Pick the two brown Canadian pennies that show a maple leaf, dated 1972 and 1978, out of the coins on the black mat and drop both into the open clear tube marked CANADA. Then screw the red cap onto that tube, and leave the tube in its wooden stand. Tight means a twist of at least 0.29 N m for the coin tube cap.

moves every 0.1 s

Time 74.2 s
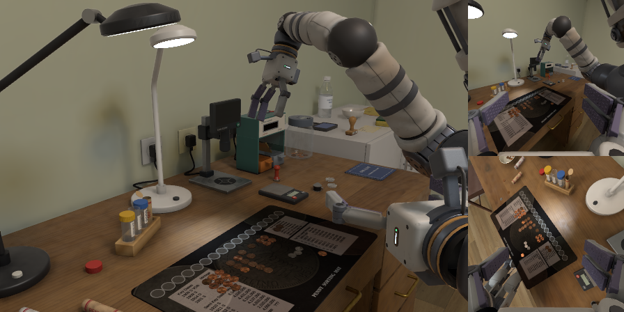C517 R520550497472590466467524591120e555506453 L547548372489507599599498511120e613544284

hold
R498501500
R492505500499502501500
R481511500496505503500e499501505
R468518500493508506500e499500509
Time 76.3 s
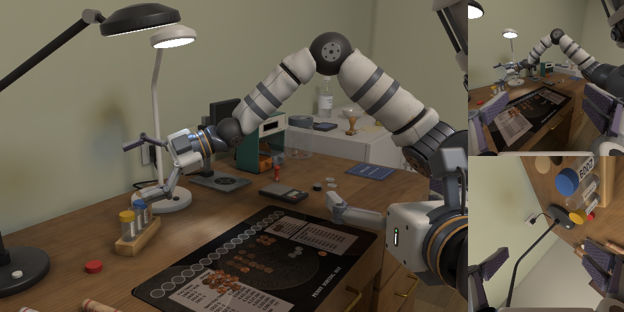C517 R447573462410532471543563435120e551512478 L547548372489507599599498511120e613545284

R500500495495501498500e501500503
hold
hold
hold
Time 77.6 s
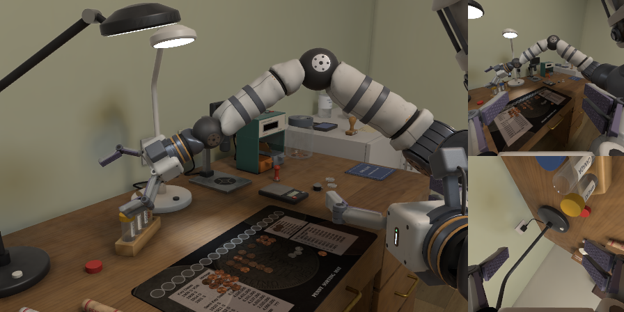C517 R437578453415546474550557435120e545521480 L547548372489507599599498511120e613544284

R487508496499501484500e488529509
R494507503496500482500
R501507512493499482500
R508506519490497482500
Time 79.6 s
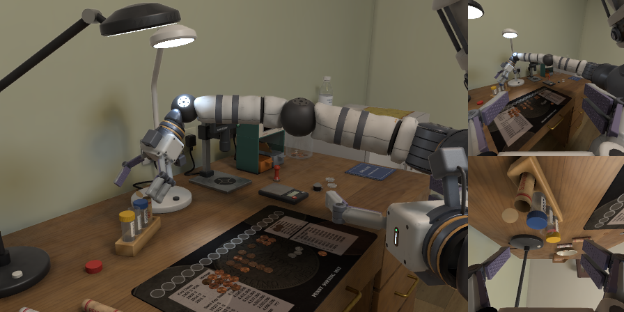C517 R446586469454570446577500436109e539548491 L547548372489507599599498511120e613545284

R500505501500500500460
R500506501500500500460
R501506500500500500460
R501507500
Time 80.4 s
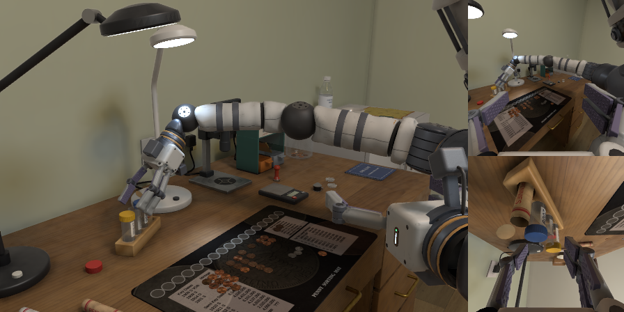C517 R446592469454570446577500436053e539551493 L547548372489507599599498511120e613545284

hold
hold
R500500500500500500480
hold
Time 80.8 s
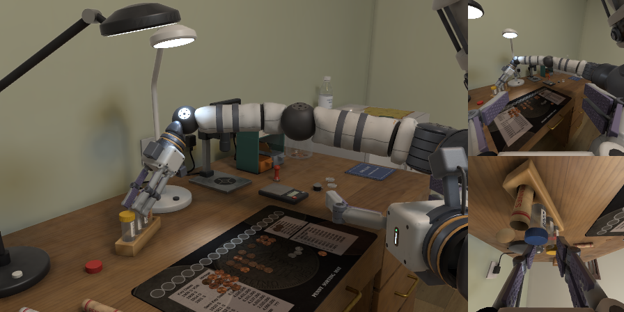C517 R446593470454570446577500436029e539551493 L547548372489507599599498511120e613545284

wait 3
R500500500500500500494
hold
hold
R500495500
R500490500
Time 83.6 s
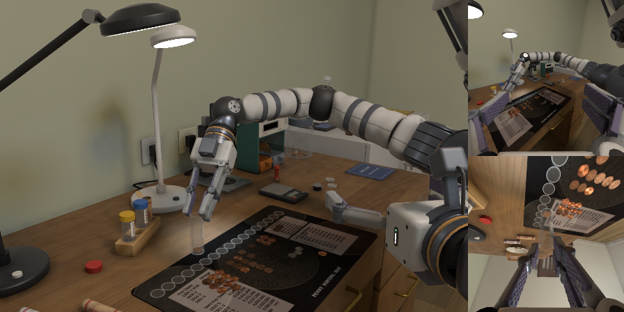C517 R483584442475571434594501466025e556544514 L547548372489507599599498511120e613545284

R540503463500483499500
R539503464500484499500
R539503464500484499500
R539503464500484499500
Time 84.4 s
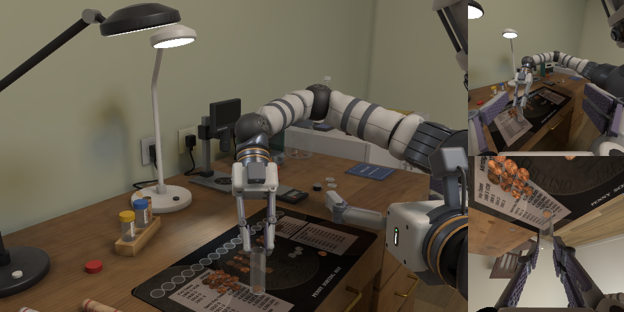C517 R512590416503571430600500505025e552543509 L547548372489507599599498511120e613545284

R502516499
R500510500
hold
hold
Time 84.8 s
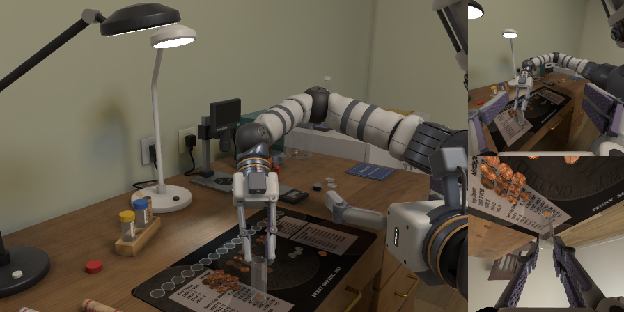C517 R512593416503571430600500505025e552544509 L547548372489507599599498511120e613545284

hold
R499500500500500500516
hold
R500500500
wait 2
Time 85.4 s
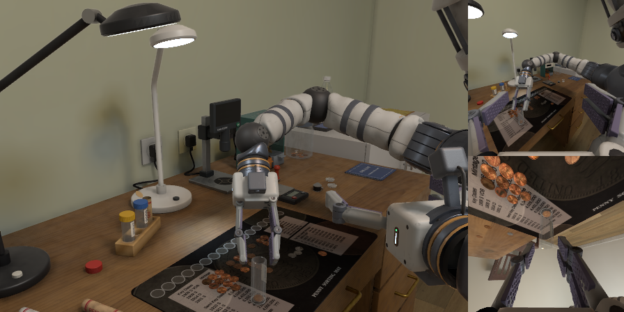C517 R512593416503571430600500505042e552544509 L547548372489507599599498511120e613545284

hold
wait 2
R500493500
R500486501500499500500
R500481504503495501500
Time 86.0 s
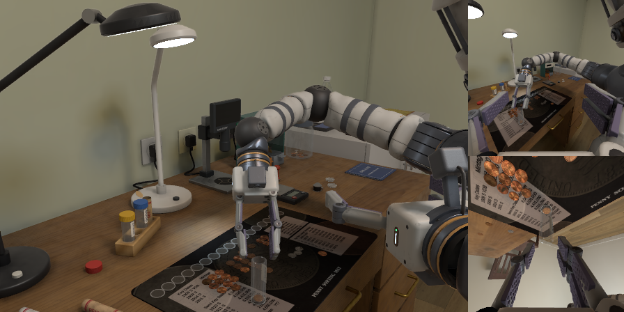C517 R512590417504571430600500506041e552543509 L547548372489507599599498511120e613545284

R499481509506490502500
R497488516511483504500
R496496523516476506500
R496501526519473507500
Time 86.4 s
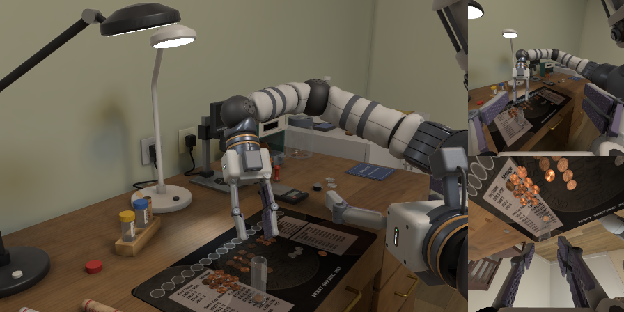C517 R511586424516583446594504533041e550539505 L547548372489507599599498511120e613545284

R497503527519472508500
R497505526518472509500
R496508524517473510484
R496509519514473514500
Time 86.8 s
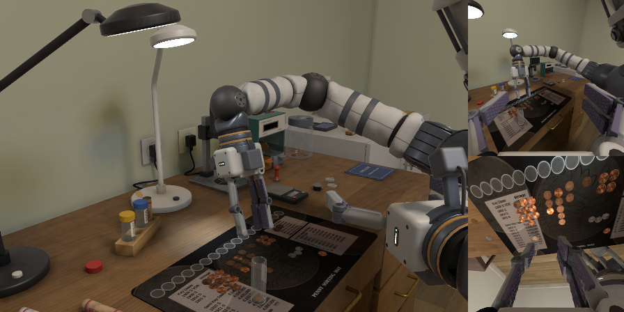C517 R510587433520594471577503563041e546535498 L547548372489507599599498511120e613545284

R496510515510473519500
R497510514507473521500
R497510513506473520500e509503515
R496511512506473520500e509506516
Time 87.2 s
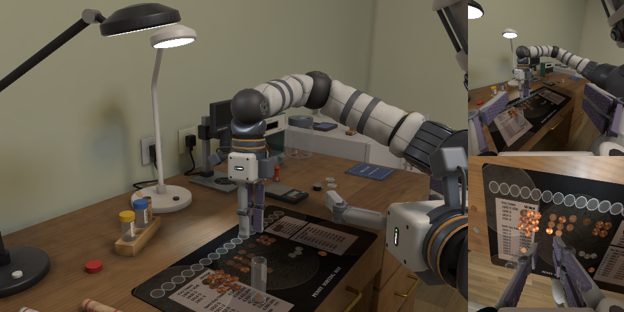C517 R508592440497599488540512591025e549534501 L547548372489507599599498511120e613545284

R496512512505473520500e511507518
R497513512505474520500e513509520
R497513512505474520500e514512521
R497512510506474520500
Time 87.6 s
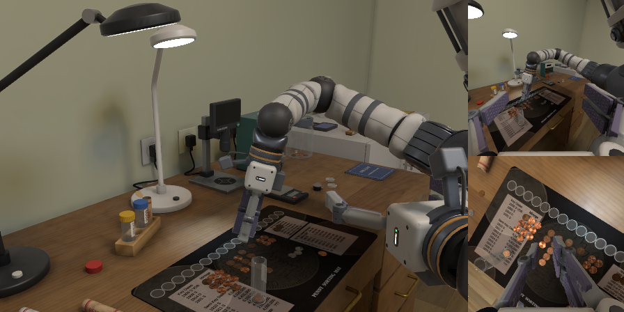C517 R506597445472595489499511599025e554538509 L547548372489507599599498511120e613545284

R497512510506474520500
R498515509505477517500
R498517508503482513500
R498516505502489508500
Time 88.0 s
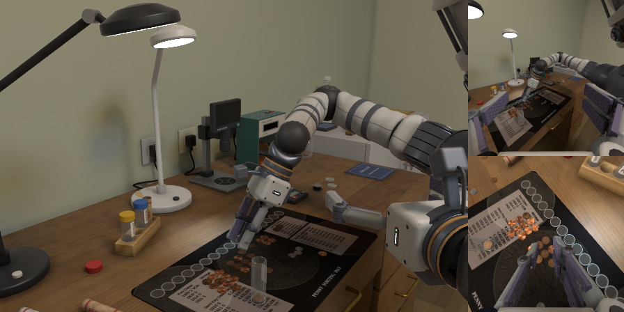C517 R505604448455588484468501595025e560544517 L547548372489507599599498511120e613545284

R500514502
R500508500
hold
R500501500
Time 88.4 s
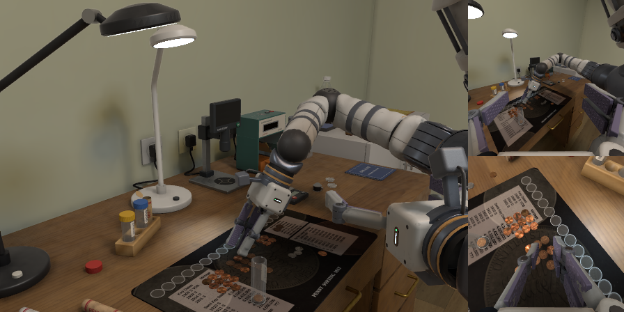C517 R505607448454587484466500594025e561546518 L547548372489507599599498511120e613545284

hold
R500500500
R501502499
R502506496
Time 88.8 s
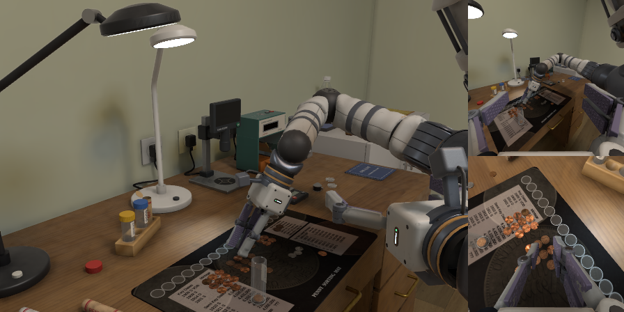C517 R506607448454587484466500594025e561546518 L547548372489507599599498511120e613545284

R502509495
R501509497
R500506500
hold
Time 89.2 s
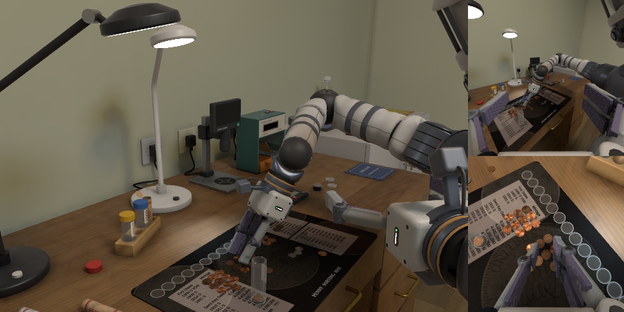C517 R506610447454587484466500594025e559547517 L547548372489507599599498511120e613545284

hold
R502501501
R504500502
R509500504
R512500504
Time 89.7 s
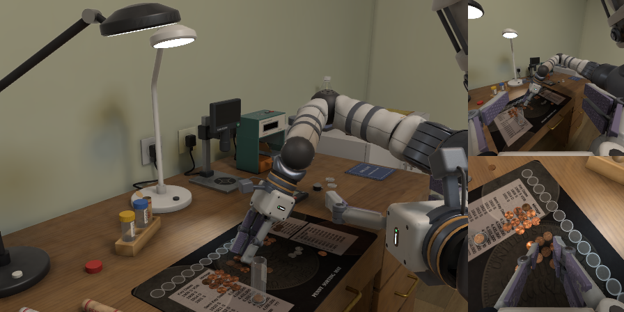C517 R508610448454587484466500594025e561547518 L547548372489507599599498511120e613545284

R513500504
R513500505
R514500505
R513500505500499499500
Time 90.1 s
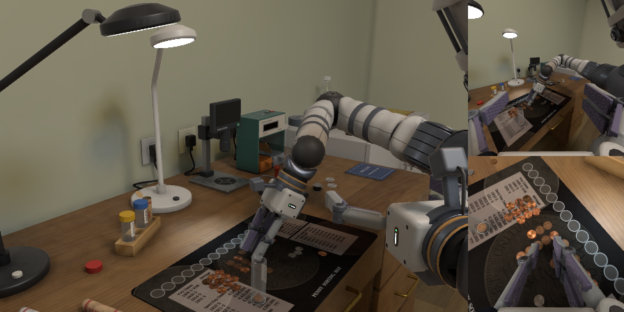C517 R513610450454587484466500594025e564549521 L547548372489507599599498511120e613545284

R508498503502495498500
R503495502504490497500
R501496502507482495500
R502499502510474493500
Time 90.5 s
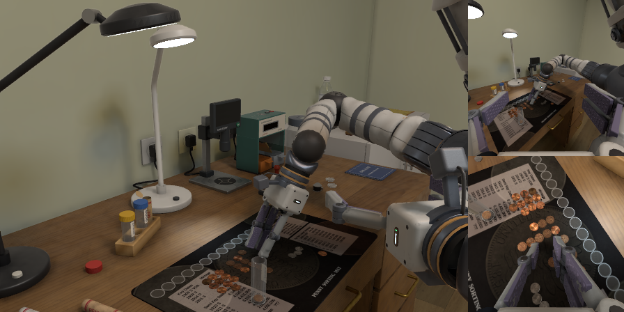C517 R516609451460590482453497588025e566549522 L547548372489507599599498511120e613545284

R503501503511470492500
R503501503511469492500
R503501503511470492500
R503501503512470492500
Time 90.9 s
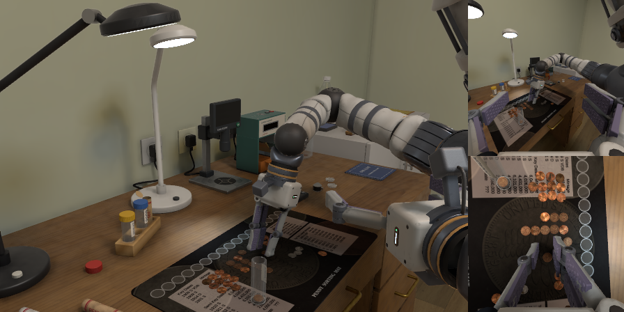C517 R517609452476596483423492563025e563546520 L547548372489507599599498511120e613545284

R503501504511470492500
R503501504511470492500
R503501504511469492500e483494483
R503501503511471493500e484496484
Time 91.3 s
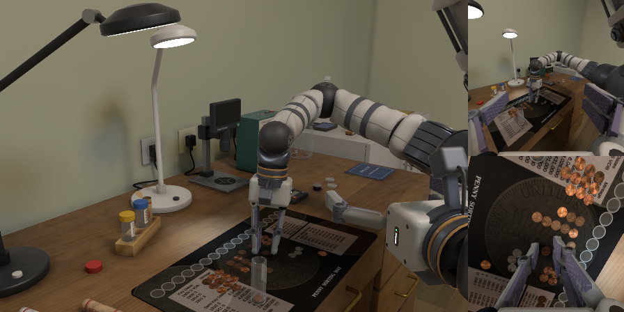C517 R518609454495600494402497518025e557542514 L547548372489507599599498511120e613545284

R502500502507482495500
R501500501503493498500
hold
hold
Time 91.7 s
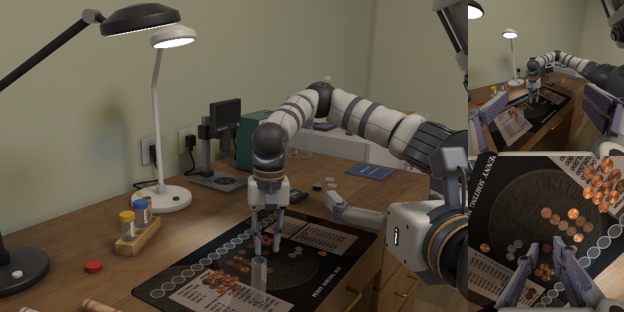C517 R519610454500600500400500501025e554541511 L547548372489507599599498511120e613545284

hold
R500502501500496500500
R500505502500491500500
R500507501500493500500
R500508500
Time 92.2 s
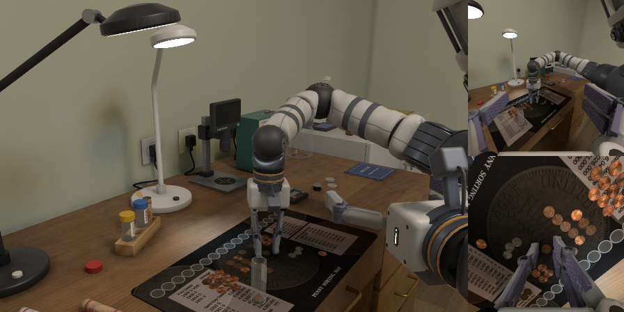C517 R519611455500600500400500494025e554542511 L547548372489507599599498511120e613545284

hold
hold
R500501500500500500490
R500501500500500500490
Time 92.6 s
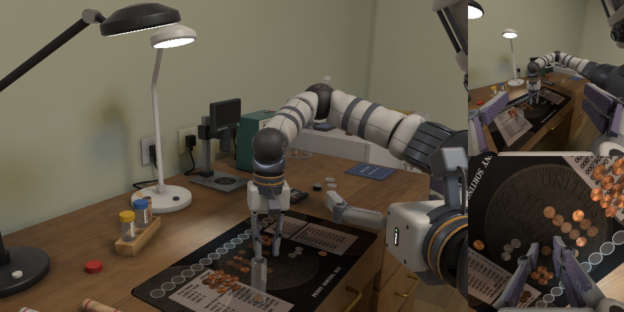C517 R519612455500600500400500493025e554543511 L547548372489507599599498511120e613545284

R500501500500500500490
R500501500500500500490
hold
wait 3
R500498501
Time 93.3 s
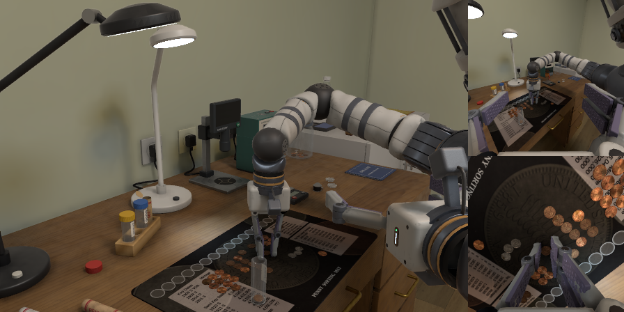C517 R519612455500600500400500493017e554543511 L547548372489507599599498511120e613545284

R500494501
R500488500
R500484499
R500485499
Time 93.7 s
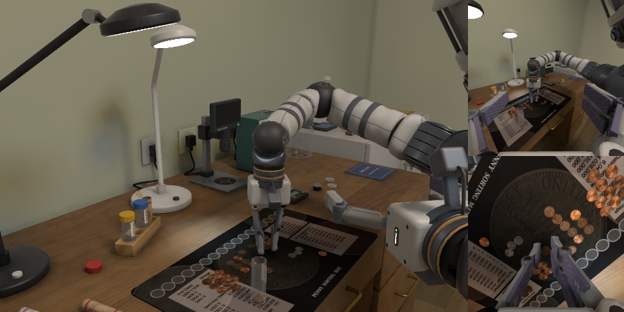C517 R519608455500600500400500493017e555541511 L547548372489507599599498511120e613545284

R500488500
R500493500
hold
hold
